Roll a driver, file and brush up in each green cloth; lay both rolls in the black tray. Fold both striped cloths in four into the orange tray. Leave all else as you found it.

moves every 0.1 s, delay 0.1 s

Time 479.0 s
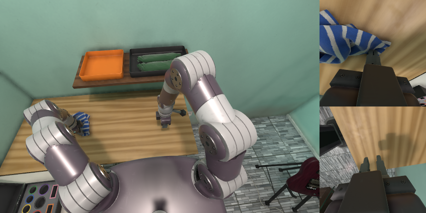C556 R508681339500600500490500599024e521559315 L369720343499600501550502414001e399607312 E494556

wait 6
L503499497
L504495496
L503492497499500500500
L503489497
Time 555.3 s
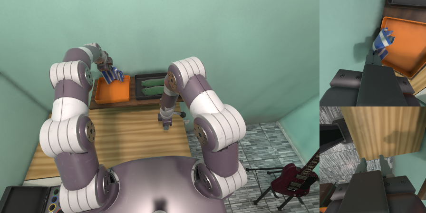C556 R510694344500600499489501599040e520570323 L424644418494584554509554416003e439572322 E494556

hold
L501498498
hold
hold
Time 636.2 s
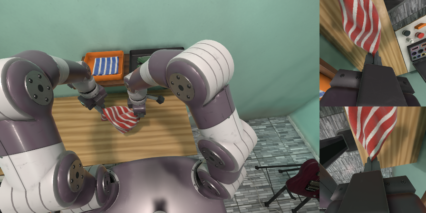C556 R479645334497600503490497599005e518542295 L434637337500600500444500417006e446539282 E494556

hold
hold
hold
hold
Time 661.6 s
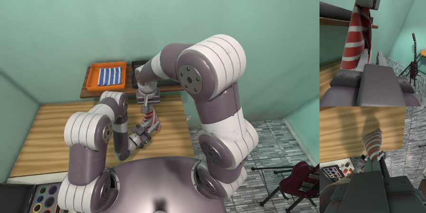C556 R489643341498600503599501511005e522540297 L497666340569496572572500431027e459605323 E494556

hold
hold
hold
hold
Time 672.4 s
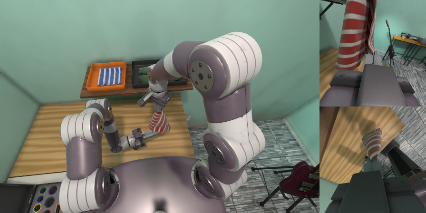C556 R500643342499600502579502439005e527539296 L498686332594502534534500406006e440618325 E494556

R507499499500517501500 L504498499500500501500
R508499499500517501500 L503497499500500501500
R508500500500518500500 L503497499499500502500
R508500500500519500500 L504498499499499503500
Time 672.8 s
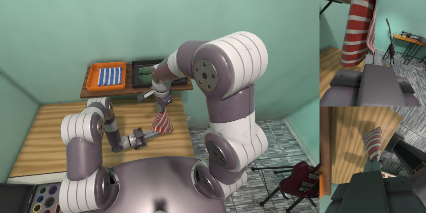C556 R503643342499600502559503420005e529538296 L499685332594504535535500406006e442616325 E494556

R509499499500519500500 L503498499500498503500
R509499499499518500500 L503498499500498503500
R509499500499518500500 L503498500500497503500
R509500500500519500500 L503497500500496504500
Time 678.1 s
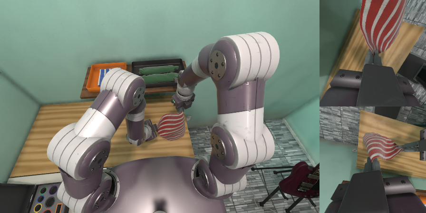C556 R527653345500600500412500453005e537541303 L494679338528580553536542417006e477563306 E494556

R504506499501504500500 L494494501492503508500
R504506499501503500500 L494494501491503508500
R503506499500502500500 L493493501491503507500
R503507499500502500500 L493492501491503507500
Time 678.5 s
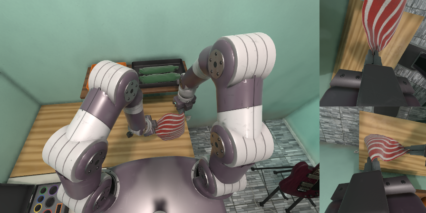C556 R529657345500600501409500458005e537543305 L491677338520589541528535411006e474557304 E494556

R503508500500502499500 L494492501491503507500
R503507500500502499500 L494492501491503507500
R502507499 L493492501491503506500
R502508499500501500500 L494492500490503506500
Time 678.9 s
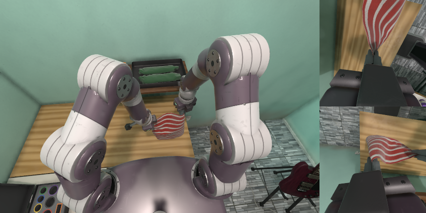C556 R531660345500600500408500460005e537545308 L489674339512595527521524405006e472553303 E494556

R502508499 L493492500490503506500
R502508499500501500500 L492491501490503506500
R502508499 L492491501490503505500
R501509499501501500500 L492490501490503505500
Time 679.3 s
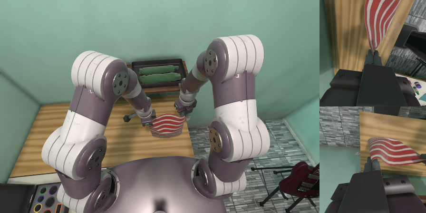C556 R532664345500600500408500462005e537547311 L486670340505599512515511402006e470551304 E494556

R500508499 L493490500490503504500
R500504499 L496494499493502503500
R500501499
hold
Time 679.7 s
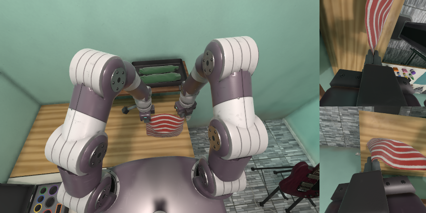C556 R532667345500600501407500462004e537548312 L483667340500600500511500401006e470552305 E494556

hold
hold
hold
L499500499
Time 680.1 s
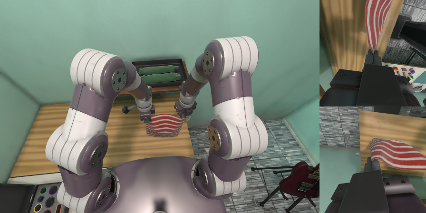C556 R532667345500600501407500462004e537548312 L483667340500600500511500401006e470552305 E494556

L498500500
hold
hold
hold
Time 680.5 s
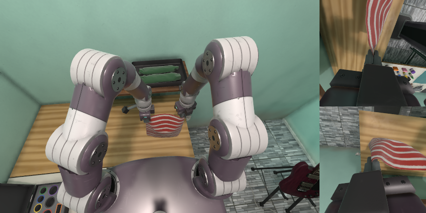C556 R532667345500600501407500462004e537548312 L483668340500600500511500401006e470552305 E494556

hold
hold
hold
hold
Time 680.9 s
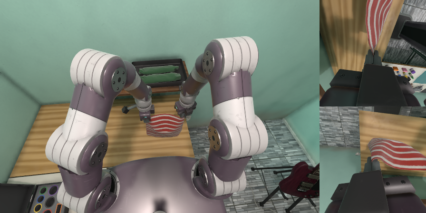C556 R532667345500600501407500462004e537548312 L483668340500600500511500401006e470552305 E494556

hold
hold
hold
hold
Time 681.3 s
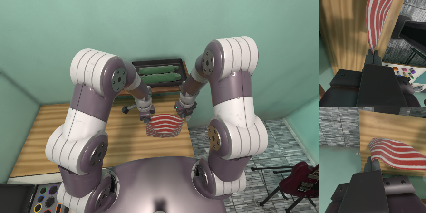C556 R532667345500600501407500462004e537548312 L483668340500600500511500401006e470552305 E494556

hold
hold
hold
hold
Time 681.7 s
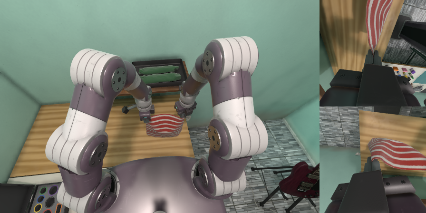C556 R532667345500600501407500462004e537548312 L483668340500600500511500401006e470552305 E494556

hold
R499500501504500501500 L500500501502500500500
R499500504509500502500 L499501504504500500500
R500500506511500502500 L499501504505500500500
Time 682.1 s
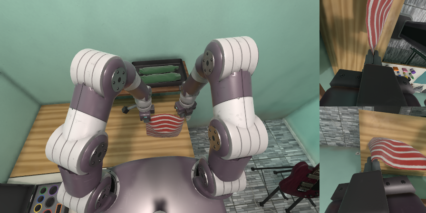C556 R532668346499600505407501462004e538548311 L483668341500600502511502401006e470552305 E494556

R500500505511500501500 L499500504505500500500
R499500505511500501500 L498500505505500501500
R499500506511501502500 L498501505505500501500
R499500505507507503500 L498501504
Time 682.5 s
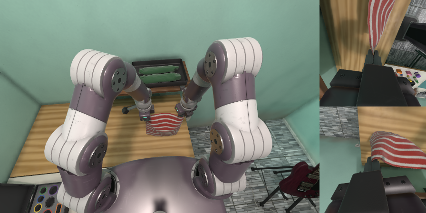C556 R532668349497598521407505463004e538548310 L482669344499600509511509401006e470552305 E494556

R500500503502513504500 L499500503502500500500
R500500502500515504500 L499500503502500500500
R500500503500515504500 L499500503
R500500503500515504500 L498500503502500500500
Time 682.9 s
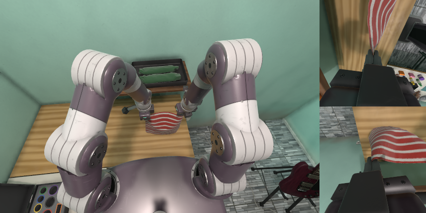C556 R532669351496596526402501481004e538548310 L482669346499599512511512401006e470552305 E494556

R500500502500515504500 L498500503
R500499502500515504500 L499499502502500501500
R500499503500515504500 L499499502
R500500503500515504500 L499500503502500500500
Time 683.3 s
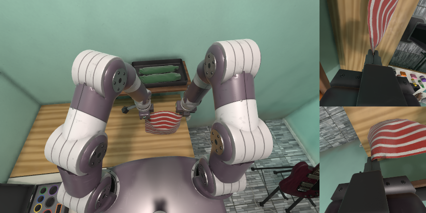C556 R532669353496596527400495505004e538549311 L482669347498599515511515402006e470553305 E494556

R500501503500515505500 L499500503
R499500502500515505500 L499500503502501500500
R500499502500515504500 L499500503
R500500503500515504500 L499500503502500500500
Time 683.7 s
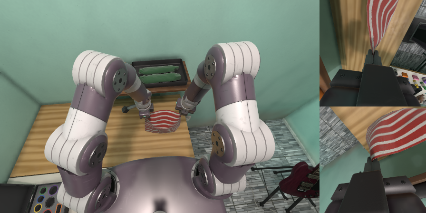C556 R532669354496596527405488528004e538550311 L481670349498599517510517402006e470553306 E494556

R500501503500515504500 L499500503
R500500503500515505500 L499499502501500500500
R499499502500515505500 L498500502502500500500
R500499502500515504500 L498500502
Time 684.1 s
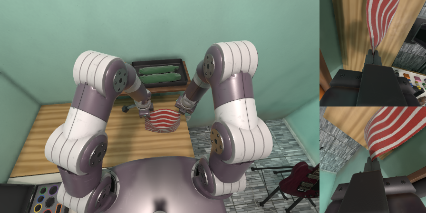C556 R532670356495596528415482549004e538551311 L481670351498598519511519402006e469554306 E494556

R500500502500515504500 L499500503502500501500
R500500502500515505500 L499500503
R500500503500515505500 L499499503502500500500
R499500503500515505500 L499499503502500500500
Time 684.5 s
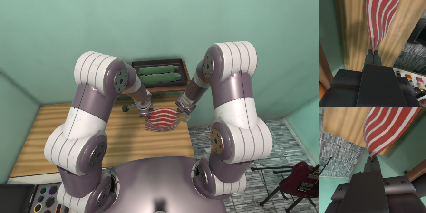C556 R532670358496596529431476568004e538551312 L481670352497598521511521403006e470554306 E494556

R499500502500515504500 L499500503502500500500
R500499503500515504500 L498501502
R500500503500515505500 L498500503502500500500
R500500502500515505500 L499499503
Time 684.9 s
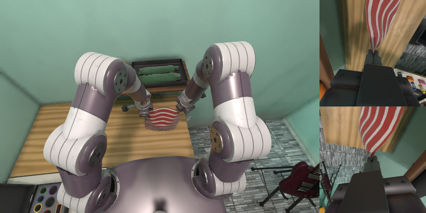C556 R532670360496595529450473582004e538552313 L480671354498597523511524403006e469555307 E494556

R500499502500515505500 L499499502502500500500
R499500503500515505500 L499500502
R499500503500515505500 L499500503502500500500
R500500503500515505500 L498500503
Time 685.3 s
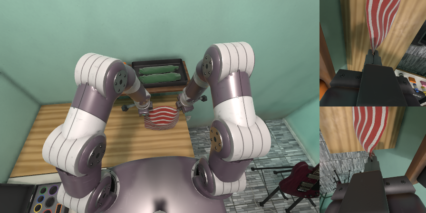C556 R532671361496595530473470591002e538553314 L480671356497597526510526404006e469556307 E494556

R500500502500514504500 L498500503501500501500
R500499501500509502500
L500499499501500500500
hold
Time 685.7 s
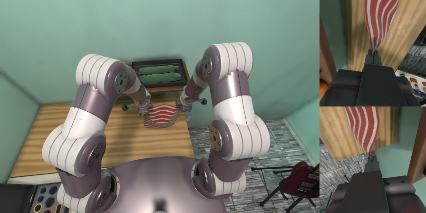C556 R532671362496595531490469595002e538553315 L479671357497596527510527404006e469556307 E494556

R499499498
hold
hold
hold
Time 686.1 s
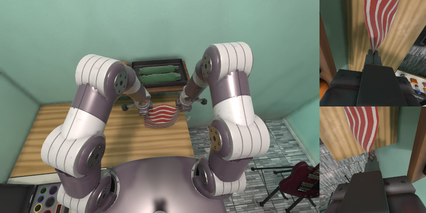C556 R532671362496595531490469595002e538553315 L479671357497596528510528404006e469556307 E494556

hold
hold
hold
hold
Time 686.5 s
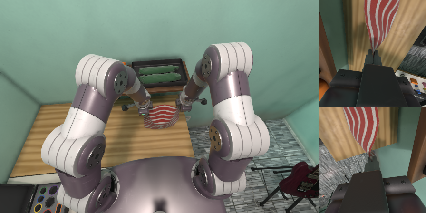C556 R532671362496595531490469595002e538553315 L479671357497596527510528404006e469556307 E494556

hold
hold
hold
hold
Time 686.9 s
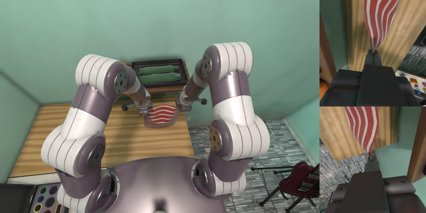C556 R532671362496595531490469595002e538553315 L479671357497596527510528404006e469556307 E494556

hold
hold
hold
R500500499 L498500499499500500500
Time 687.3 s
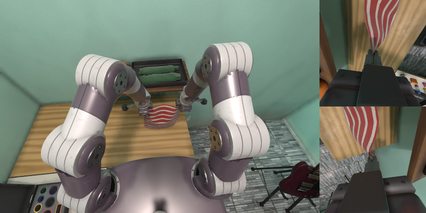C556 R532671362496595531490469595002e538553315 L479671357497596527510528404006e469556307 E494556

R501500499 L497500498
R501500499 L497500498499500500500
R501500499 L497500498499500500500
R501500499 L497500498498500500500
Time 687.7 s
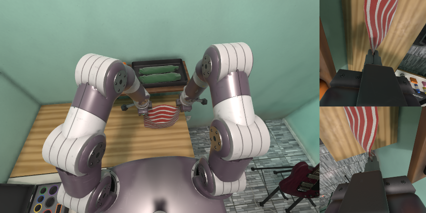C556 R532671362496595531490469595002e538553315 L478671357497597526510526404006e469556308 E494556

R501500499 L497500499
hold
hold
R500499498
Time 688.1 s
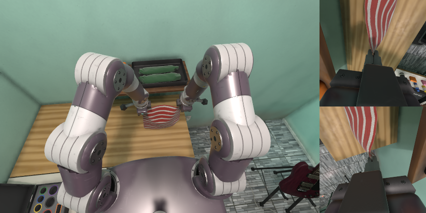C556 R533671363496595531490469595002e539553315 L478672357497597524510524404006e468556308 E494556

hold
hold
hold
L497499499
L495499498
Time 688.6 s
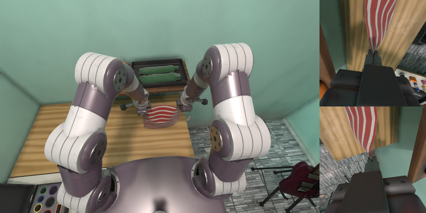C556 R533671362496595531490469595002e539553315 L477672357497597524510525404006e468556308 E494556

L494499498
L494499498
L494499498
L495499499
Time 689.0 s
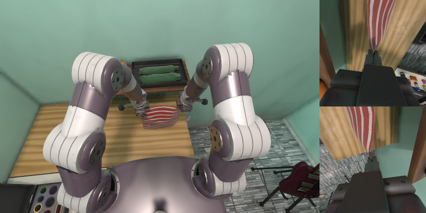C556 R533671362496595531490469595002e539553315 L475672356497597524510524404006e466556308 E494556

hold
L499499499
hold
hold
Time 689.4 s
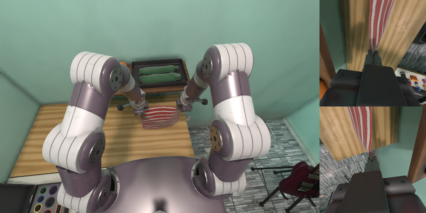C556 R533671362496595531490469595002e539553315 L474672356497597524510525404006e466555308 E494556

hold
hold
hold
hold
hold
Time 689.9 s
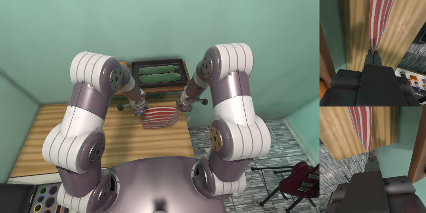C556 R533671362496595531490469595002e539553315 L474672356497597524510525404006e466555308 E494556

hold
R500505498499500500500 L499505498499500499500
R500511498498500500500 L498511497498500499500
R500513498497500500500 L497513498498500500500
R500512498 L498513497498500500500
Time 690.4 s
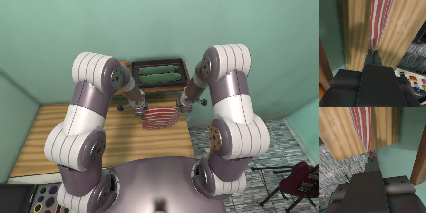C556 R533675362496596529490471595002e538556318 L473675356498597522511523403006e466558311 E494556

R500511494498500499500 L499511494498500500500
R501509490497500499500 L500509490498500500500
R501509489497500500500 L501509489498500499500
R501510489496501500500 L501510489497500499500
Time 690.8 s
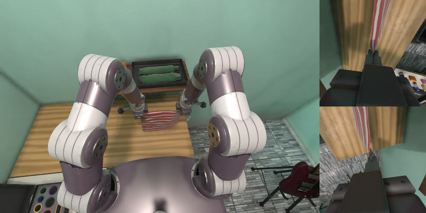C556 R533680360497597524489476596002e538559320 L473680353498598519511519402006e467561313 E494556

R501510486496501499500 L501510486497500500500
R501510483495500499500 L501510483496500500500
R501509481495500500500 L502509480495500499500
R502511479494500500500 L502510479495500499500
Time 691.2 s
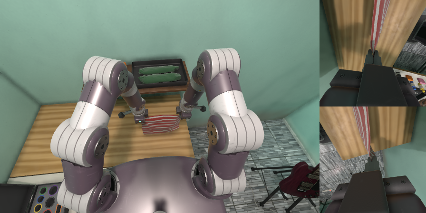C556 R534684353498598518490482598002e538561322 L474685347498599513511514402006e468563315 E494556

R502512479494500499500 L502512479496500500500
R502513478494500499500 L502513478496500500500
R502514477493500499500 L502513478495500499500
R502514478493500499500 L502514478495500499500
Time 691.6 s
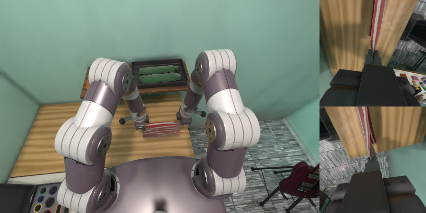C556 R535690345499600508490492599002e537565325 L475690338499600507511507401006e470566317 E494556

R502514478494500499500 L501514478496500499500
R502514478494500499500 L501514478496500499500
R501514478493500499500 L502514477496500500500
R501514479493500499500 L502514478496500500500
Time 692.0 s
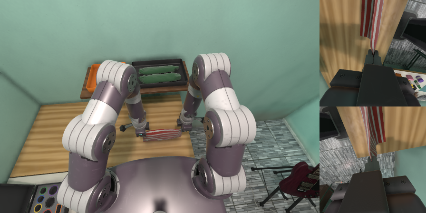C556 R536696335501600498490502599002e536570329 L476697329500600500511500401006e473571320 E494556

R502514480494500499500 L501515479497500499500
R502514480494500499500 L501515480497500499500
R502515479494500499500 L501514480497501499500
R502514479494500499500 L501513480497500499500
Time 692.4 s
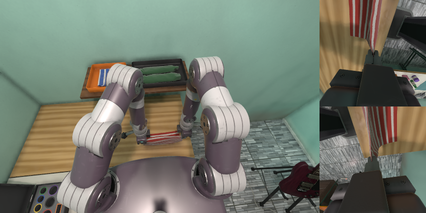C556 R537703327502599488490512599002e535577332 L477703321500600495511495401006e477577323 E494556

R501510482495500500500 L501511482498500500500
R501507484496500500500 L500508484498500500500
R501506485496500499500 L501506485
R501506485496500499500 L501506485498500500500
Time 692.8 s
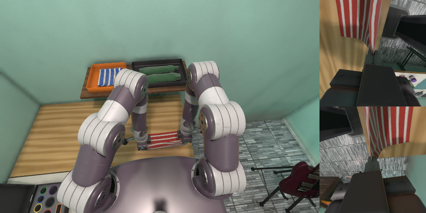C556 R537708320503598481490519598002e535582335 L478708314501600492511492401006e480582323 E494556

R501506486496500499500 L500506486
R501506487497500500500 L500505487499500499500
R501503491498500500500 L500503492499500499500
Le503503505
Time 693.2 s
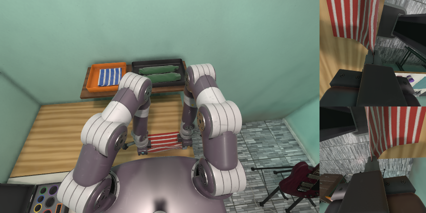C556 R538711314504597476490524596002e535585336 L478711308501599490511490401006e482585323 E494556

hold
hold
hold
hold
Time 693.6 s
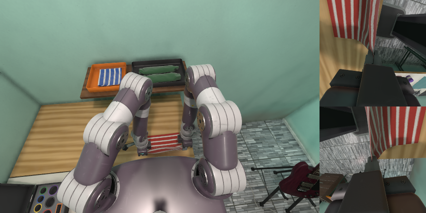C556 R538710314504597475490525596002e535585336 L478711308501599489511489401006e482585324 E494556

hold
R499502505502500500500 L499502506502500501500
R498504512503500500500 L499504513504500501500
R497505515503500500500 L498504515505500502500
R497505516503500501500 L498505516504500502500
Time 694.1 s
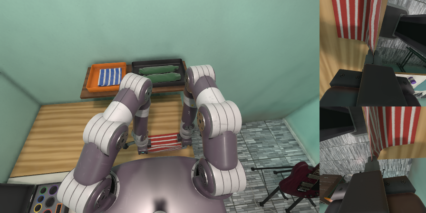C556 R537712319504598479490522597002e534586337 L478712313499600494511494401006e482586324 E494556

R498508517504500501500 L499508517501501501500
R498511519504500501500 L498511518498500501500
R497512519504500500500 L498512519497500502500
R497512520504500500500 L498513519496500502500
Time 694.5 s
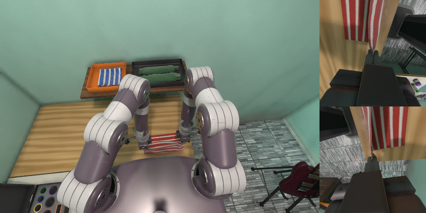C556 R536717327503599484490516598002e534590338 L477717321497600492511493401006e479590327 E494556

R497514519504500501500 L498514519495500502500
R498516518505500501500 L498516518494500502500
R498516518505500500500 L499517518494500501500
R497516518504500500500 L499516517494500501500
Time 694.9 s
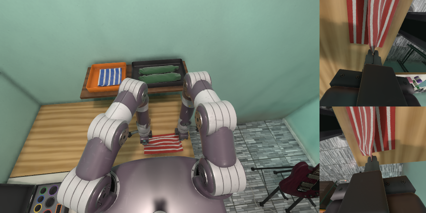C556 R536724336502599490489510599002e535597339 L476725330495598483511484402006e476599331 E494556

R497516515503500501500 L498516515494500502500
R498515513503500501500 L498516513494500502500
R499515512503500500500 L499516511494500502500
R499514510503500500500 L499515510495500501500
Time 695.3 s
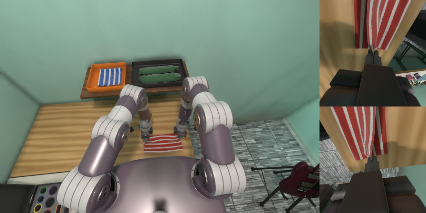C556 R535732342501600494489506599002e535605340 L476732336492596473512474404006e475610332 E494556

R499508506 L499509506497500500500
R499502502
R499499499501500500500 L500499499
hold
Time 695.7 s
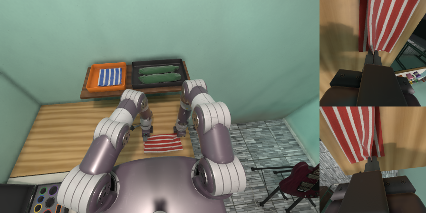C556 R534735344501600496489504599002e535607340 L476735338492595470512471405006e474614333 E494556

hold
hold
R498506502501500500500 L498506502499500500500
R496512504 L496511503498500501500
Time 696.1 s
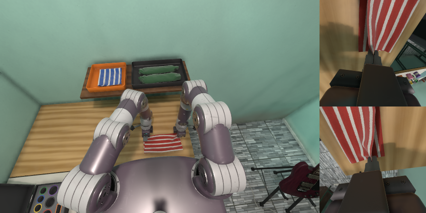C556 R534736344501600496489504599002e534608340 L475736338491595469512471405006e473616333 E494556

R497511503501500500500 L496510503
R498507502 L498506502499500500500
R499505501501500500500 L499504501
R499504501 L499504501
